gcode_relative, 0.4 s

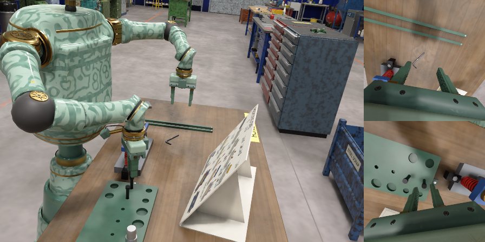R 390 -189 85, -1 -1 -100, -69 72 0, 29. L 382 269 164, 1 -1 -100, 97 25 0, 66. Base. Camera 786 -957 663, -28 87 -42, 94 34 9

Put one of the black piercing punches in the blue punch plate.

T1 G91 G1 X-0.5 Y0.2 Z-17.1
